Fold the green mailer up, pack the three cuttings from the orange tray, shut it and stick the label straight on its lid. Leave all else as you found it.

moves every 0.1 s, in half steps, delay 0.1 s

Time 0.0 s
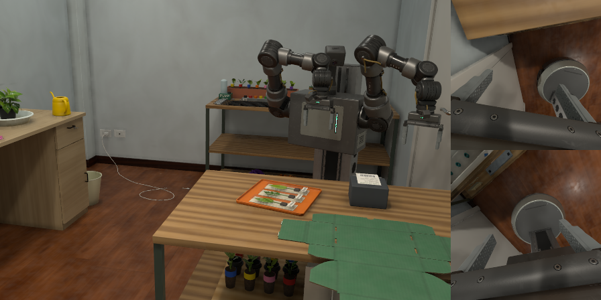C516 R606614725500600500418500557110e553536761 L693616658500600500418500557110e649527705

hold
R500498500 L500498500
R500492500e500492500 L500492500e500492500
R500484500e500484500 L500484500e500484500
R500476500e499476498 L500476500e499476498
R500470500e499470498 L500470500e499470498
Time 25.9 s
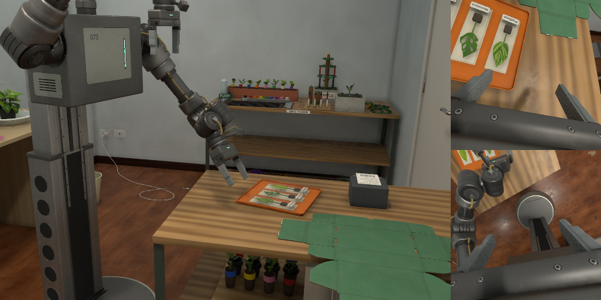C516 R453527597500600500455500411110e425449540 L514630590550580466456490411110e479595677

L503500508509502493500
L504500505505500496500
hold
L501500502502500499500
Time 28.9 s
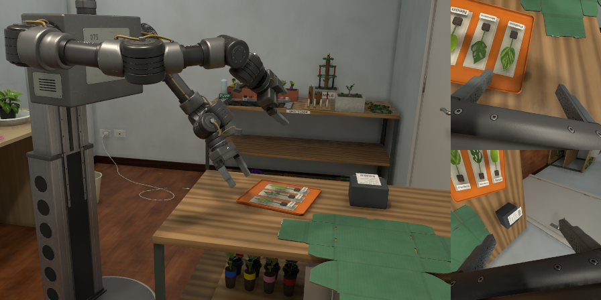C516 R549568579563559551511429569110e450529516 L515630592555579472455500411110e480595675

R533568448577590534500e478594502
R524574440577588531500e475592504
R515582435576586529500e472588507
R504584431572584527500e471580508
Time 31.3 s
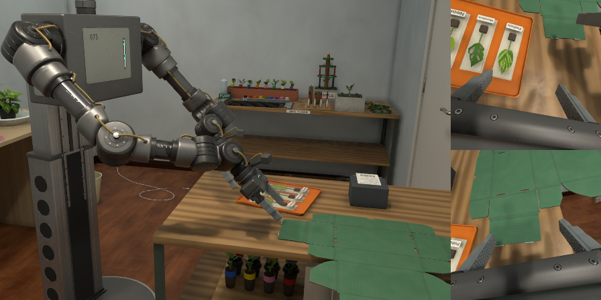C516 R542632535571569488484499401103e429581523 L518632589555578472455500411108e485590675

R507522499500498500460 L537516469499500498460
R507520499500500500460 L537514469499500498460
R506520498500500500460 L537516469499500498460e525474473
R506522498500500500460 L539516469499500498460
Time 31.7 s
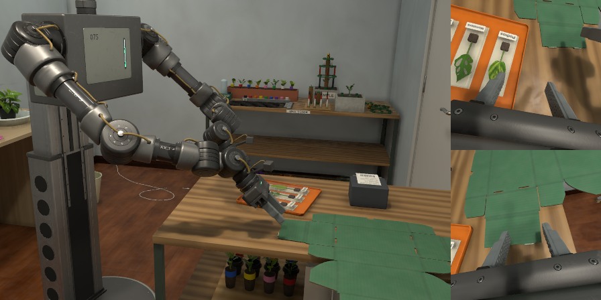C516 R544637534571569488484500401048e431580526 L526635582556578472455500410069e492583671

R506522498500500500466 L538518470499500498460
R506522498 L533524471499500498460
R507522499 L527532479
R506520501 L519540488
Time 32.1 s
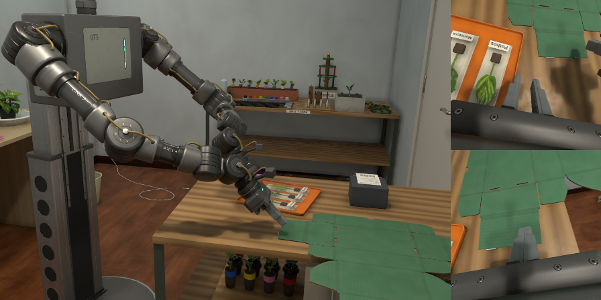C516 R545642534571570488484500401000e433579529 L534640576557577472456500410011e495579665

R504514499 L513546495
L512544499
L507528505
L507510515e505496509
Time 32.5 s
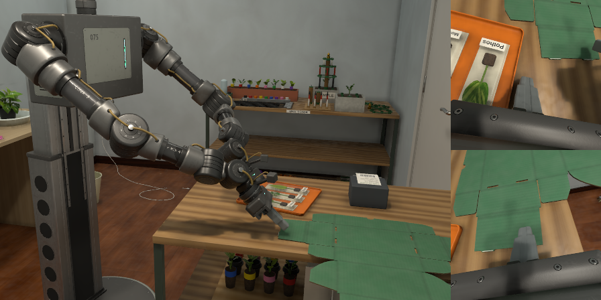C516 R546645534571569489484500401000e435578533 L538649574558577472456500410000e495580661

R497498500 L518500529500498500500e510490523
L529500541500496500500
L534500547500494500500
L534500547500494500500
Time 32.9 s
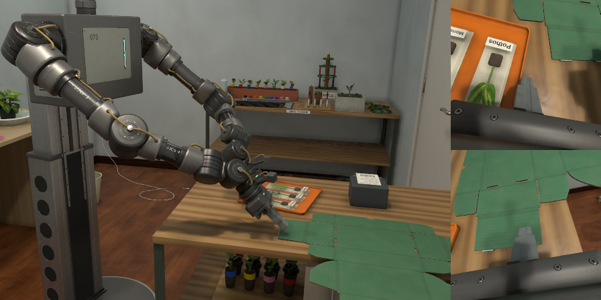C516 R546645534571569488484500401000e435578532 L541650579558577472457500410000e496579664

L536500546500494500500
R500500500 L535500544500494500500
L534500547e509488528
L534500547500496500500e509486528
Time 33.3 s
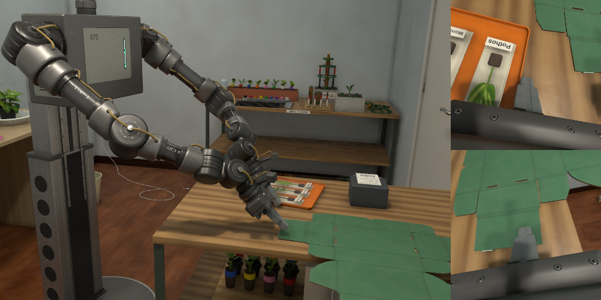C516 R546645534571569488484500401000e435578532 L549650589559577475461500408000e497578671

L536500546500494500500e507488525
L533500542500494500500
L521500527
hold
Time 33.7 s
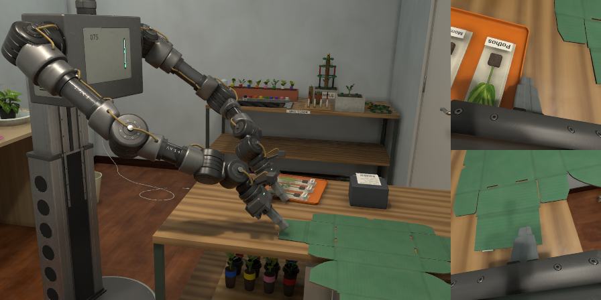C516 R546645534571569488484500401000e435578533 L556650598560577477464500407000e498575676

hold
hold
R497516500499498496500 L498484497
R496530501498498494500 L497470490
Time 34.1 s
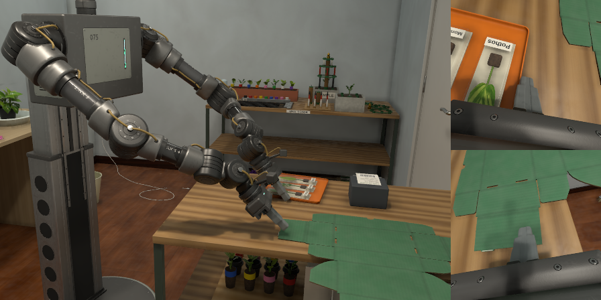C516 R546645534571569488484500401000e435578533 L557650599560577477464500407000e498575677

R496534501498500494500 L500464474500502500500
R497522502 L502474460500504500500
R481516502501502502500 L505484451501508502500
R461516502 L505492445501508502500
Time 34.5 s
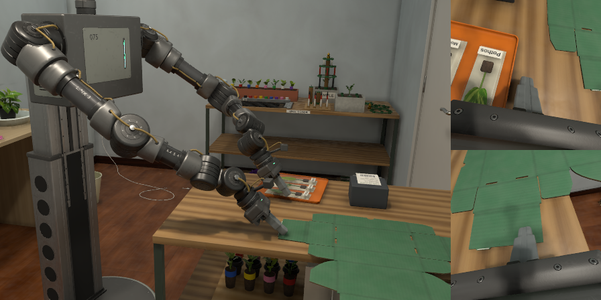C516 R545649535574566488485499401000e435579536 L556644594559577476462500407000e500574674

R435516505502504509500 L507492438501508502500
R413518512501504512500e422552442 L506494439501510502500e506488447
R402512518501504512500e420548446 L506490442500510503500e506484447
R395512522503504513500e420542453 L505490445500510503500
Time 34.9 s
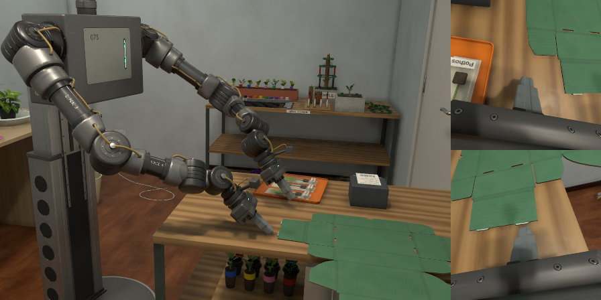C516 R533650536573567487482500402000e423588527 L558642582557578472456500410000e501572664

R395512522503504513500 L504490443501508502500
R394512520503504513500 L505492448501508502500
R395512519503504513500 L503496465
R396512520501504514500
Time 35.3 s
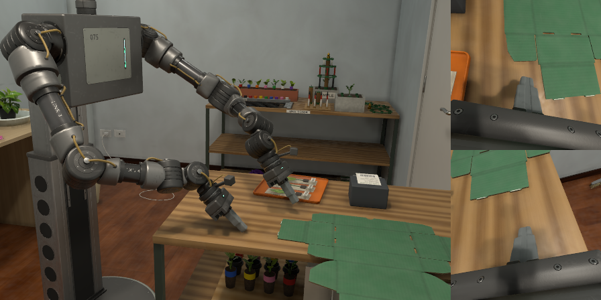C516 R514650540569571485479500402000e408596518 L559641571554579470451500413000e501570652

R396512523502504516500
R393512523502506516500e438516480 L500498503
R395512522503506513500
R396512520503504513500
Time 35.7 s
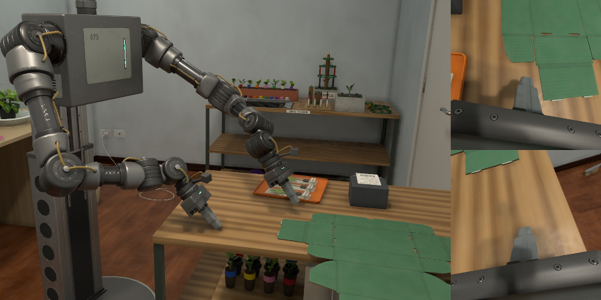C516 R495650543564575483475500403000e395600513 L559641570553579469451499413000e500569651

R395512522503504513500
R392512524503504513500
R393512526503504513500
R395512524503504513500
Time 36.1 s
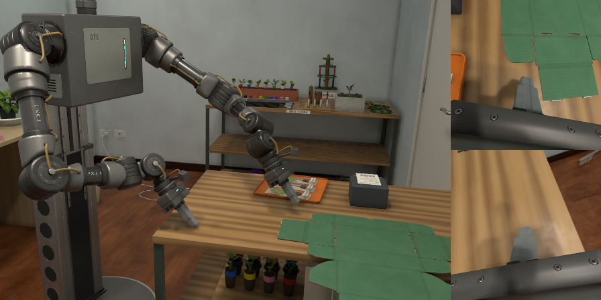C516 R477650547561577482471500404000e386599507 L559641570553579469451499413000e500569651

R410512522503504513500e490486475
R431512519503502513500e495492484
R454512516e492500496
Re481512508
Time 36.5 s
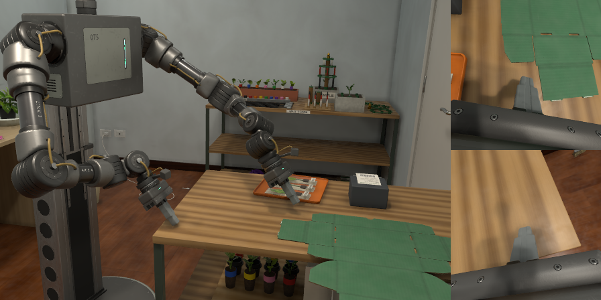C516 R464650549557580481469500405000e387594500 L559641570553579469451500413000e500569651

hold
hold
hold
hold
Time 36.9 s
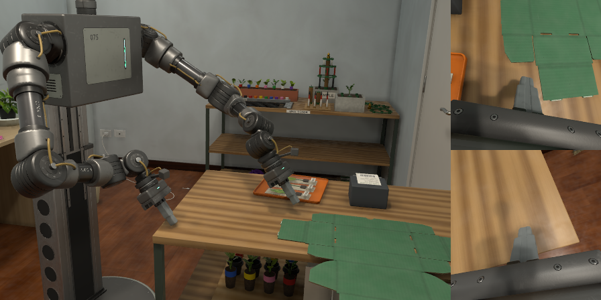C516 R463650549557580481469500405000e387594499 L559641570553579469451500413000e500570651

R488486507 L492506481501506502500
R498462504 L486512460504512505500
R534452488501500502500 L482514451504516505500
R559464474 L485514451504514505500
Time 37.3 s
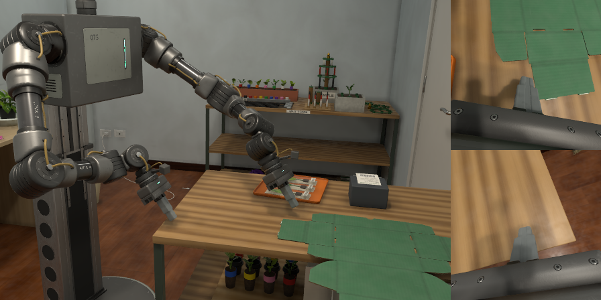C516 R463645549555581482470499405000e385595500 L557642565550580468446500416000e499569647

R574474462500502500500 L484516454504514505500
R582476459 L486516453504514505500
R587478455 L490522467502510503500
R587478455499502498500 L496526485
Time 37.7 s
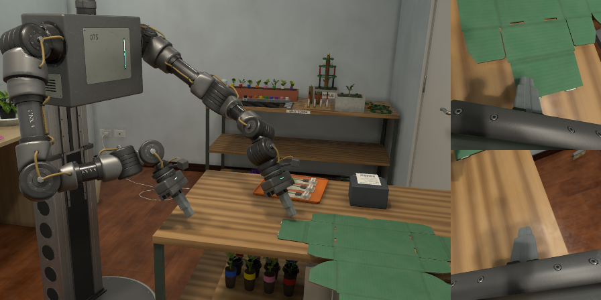C516 R479640542555582482469500405000e379606517 L554646555544583465438500422000e496567634

R585476456 L500526500
R588474459 L500522503
R560482473500500497500 L494514502
R529492488 L485512504
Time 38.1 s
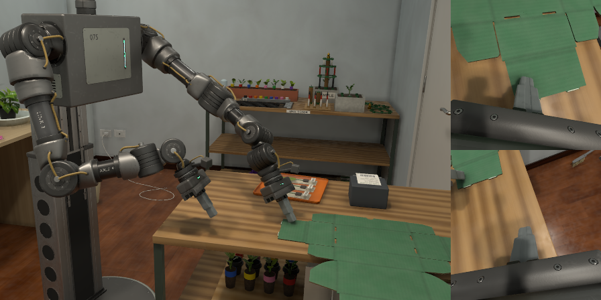C516 R496636533555581481468499405000e389607528 L554650554544582464437500422000e493568629

R505500496499500498500 L472512507
L461512508e508514532
L468512508
hold
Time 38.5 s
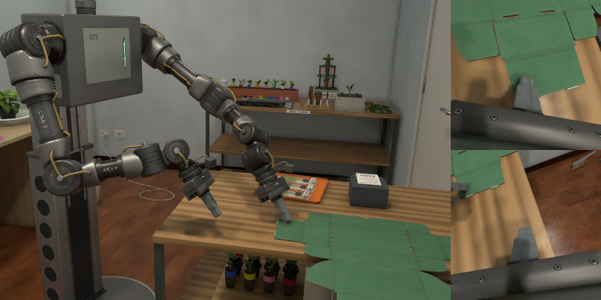C516 R497635532556581481468499405000e392607529 L550649555545582464438500422000e494570634

hold
hold
hold
R499498486 L474512505502502503500
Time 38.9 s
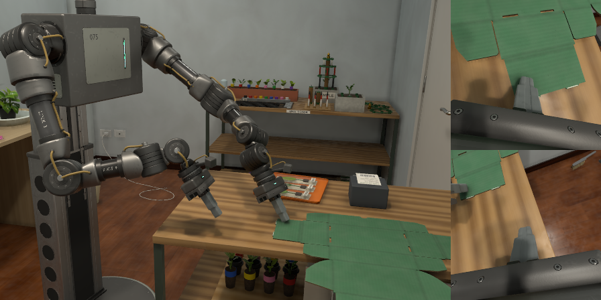C516 R497635532556581481468499405000e392607528 L549650555545582464438500422000e494570635

R495496471 L452512507502504503500
R493496465 L427514507
R492496468 L411514509504504505500
R496498478 L402514508503506508500
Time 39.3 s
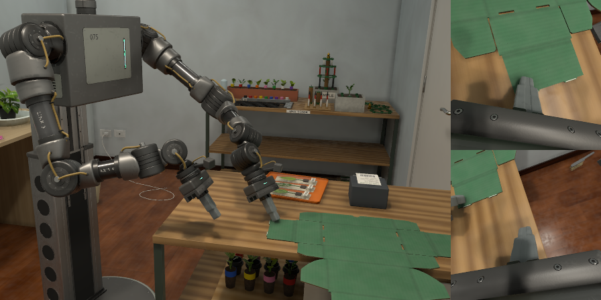C516 R496635527556581481468500405000e390607530 L540649556545582464437500423000e495573641

L402514508503508508500e491524527
L401514509e489524524
L407508507504506505500
L398508509504506505500
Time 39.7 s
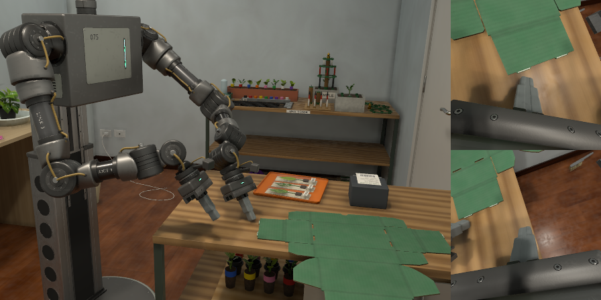C516 R496634525556581481468499405000e390608530 L521650558542583463434500425000e493578648

R497498500 L398508509504506505500
L411508506502506503500
L432508505
L457508503501504504500
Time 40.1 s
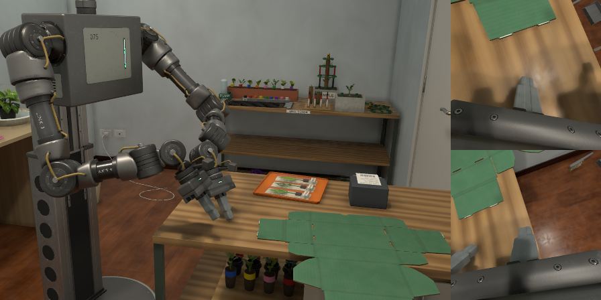C516 R496634525556581481468499405000e389608530 L505650559540584463432501427000e489583651

hold
hold
hold
R528506506501496502500 L505478503502500503500e506494498
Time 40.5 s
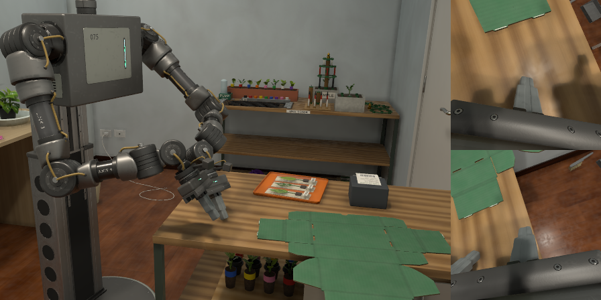C516 R496634525556581481468499405000e389608530 L502650559539584463431500428000e488585651

R557514514500492503500 L525454506502498503500e512488496
R573516519501490504500 L567456508500490503500e519480498
R572518520501490504500 L598484517501484504500e522476498
R570516518501490504500 L611496522502482503500e523472497
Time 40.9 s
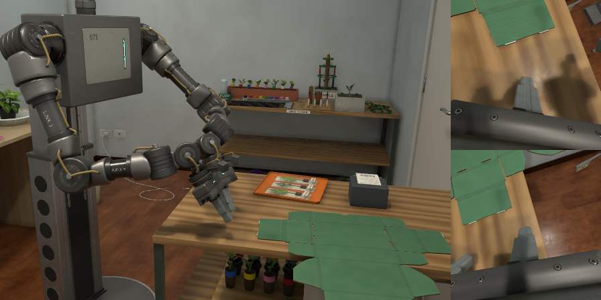C516 R507637527555582484473499404000e398605532 L510644560539585465434499425000e490583651

R568516518500490503500 L611498522502482503500e522470493
R568514518501490502500 L610498520501480502500e520470487
R568516518502490503500 L609500522501480502500e518468481
R568516518501490504500 L610500523501482502500
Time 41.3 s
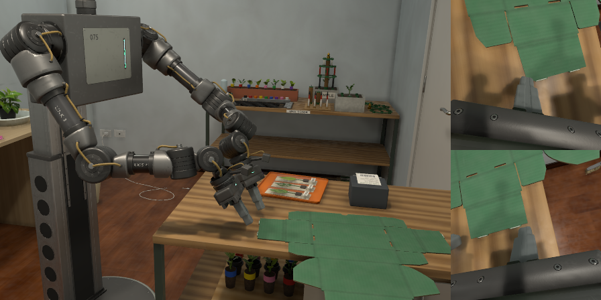C516 R521641531554583488480499402000e412599535 L533644565542586472445499416000e495576649

R568518518500490503500 L610500520501482502500
R560524511501492502500 L598510515501486502500
R548526503 L585520507501490502500
R526528497 L548528503502494499500
